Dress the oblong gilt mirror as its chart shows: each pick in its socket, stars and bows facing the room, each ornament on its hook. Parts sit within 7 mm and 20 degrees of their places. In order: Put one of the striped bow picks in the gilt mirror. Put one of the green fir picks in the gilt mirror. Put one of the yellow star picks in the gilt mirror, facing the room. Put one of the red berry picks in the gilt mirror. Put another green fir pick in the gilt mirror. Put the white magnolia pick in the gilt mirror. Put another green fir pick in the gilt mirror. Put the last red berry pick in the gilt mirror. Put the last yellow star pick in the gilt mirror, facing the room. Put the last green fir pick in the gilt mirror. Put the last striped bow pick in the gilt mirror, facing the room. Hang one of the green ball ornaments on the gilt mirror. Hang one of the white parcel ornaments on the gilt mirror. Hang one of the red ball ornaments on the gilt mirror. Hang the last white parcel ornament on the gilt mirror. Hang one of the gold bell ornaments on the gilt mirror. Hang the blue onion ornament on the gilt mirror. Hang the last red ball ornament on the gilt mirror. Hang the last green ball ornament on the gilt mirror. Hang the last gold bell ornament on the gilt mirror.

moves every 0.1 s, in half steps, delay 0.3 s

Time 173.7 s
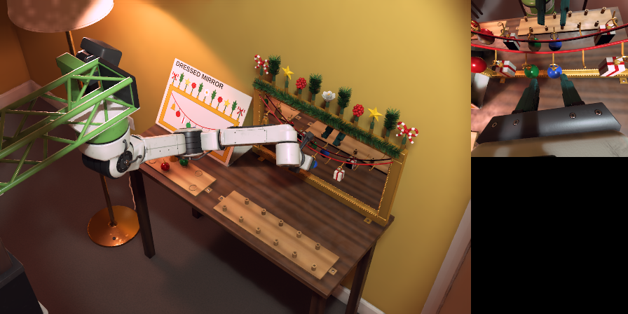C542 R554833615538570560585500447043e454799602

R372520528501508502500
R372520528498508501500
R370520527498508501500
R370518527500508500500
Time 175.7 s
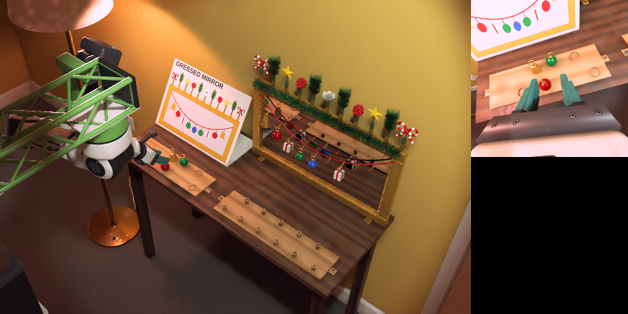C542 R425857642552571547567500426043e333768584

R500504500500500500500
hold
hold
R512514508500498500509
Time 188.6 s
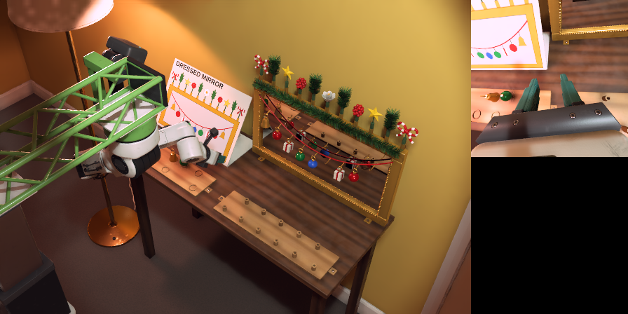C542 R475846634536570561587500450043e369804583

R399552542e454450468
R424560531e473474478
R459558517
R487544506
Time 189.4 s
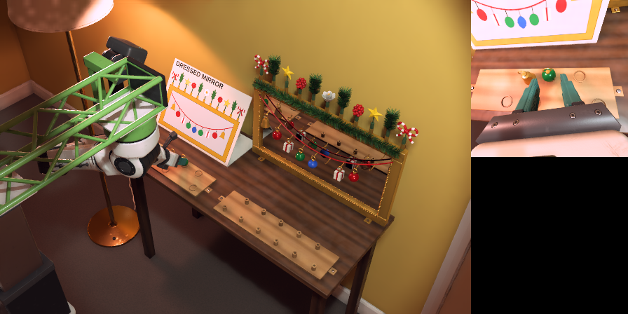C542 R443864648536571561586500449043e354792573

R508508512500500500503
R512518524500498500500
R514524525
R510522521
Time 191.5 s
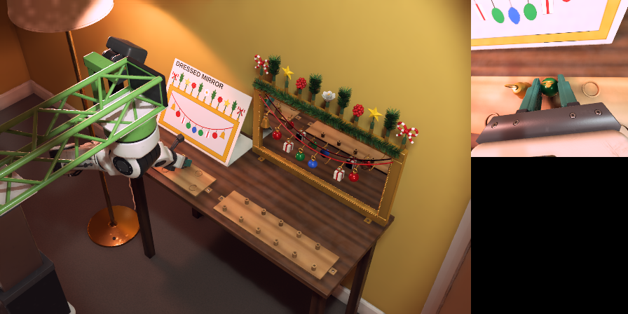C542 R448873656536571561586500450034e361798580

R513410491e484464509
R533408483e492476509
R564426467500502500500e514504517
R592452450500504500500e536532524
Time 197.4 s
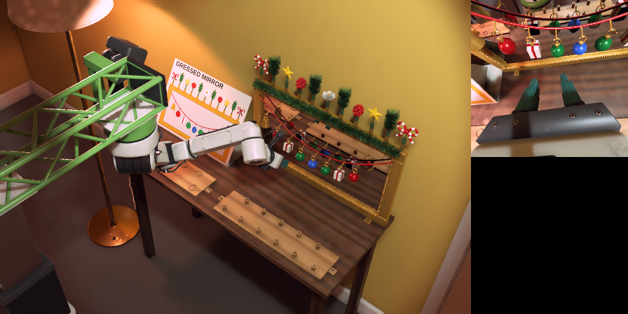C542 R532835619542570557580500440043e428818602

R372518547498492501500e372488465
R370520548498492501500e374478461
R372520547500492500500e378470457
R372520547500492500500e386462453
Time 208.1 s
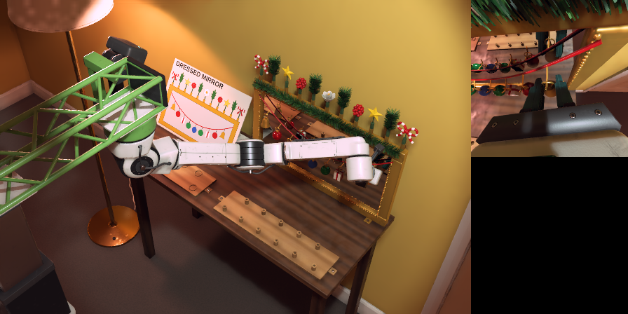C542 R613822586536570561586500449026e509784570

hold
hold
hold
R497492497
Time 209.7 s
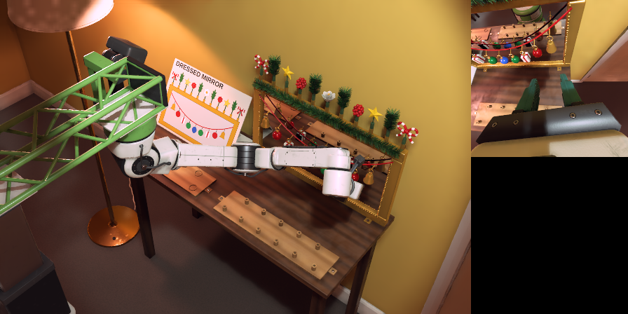C542 R589805555537570561586499448043e507785574

hold
hold
hold
hold
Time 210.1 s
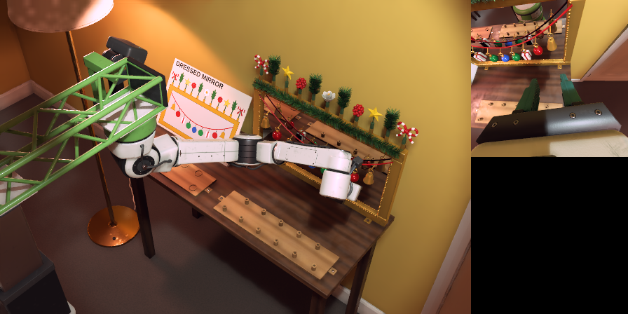C542 R588806554536571561586500449043e508783575

hold
hold
hold
hold
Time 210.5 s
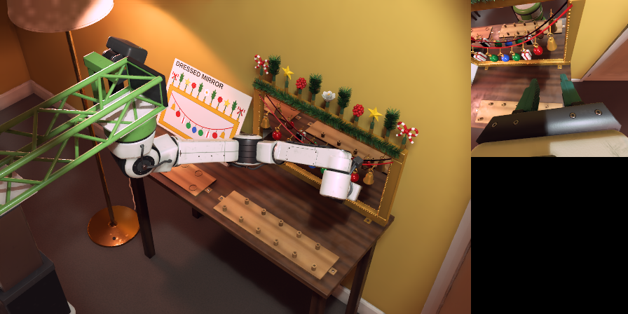C542 R588806554536571561586500449043e508783575

hold
hold
hold
hold
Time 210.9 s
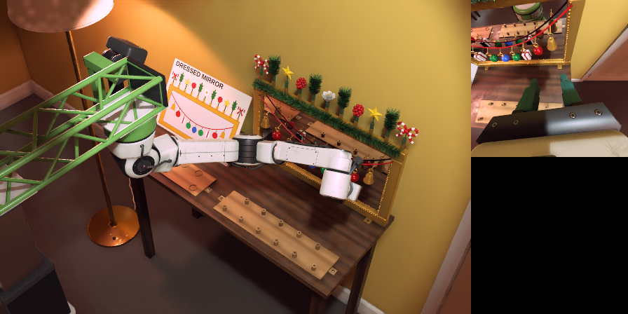C542 R588806554536571561586500449043e508783575

done
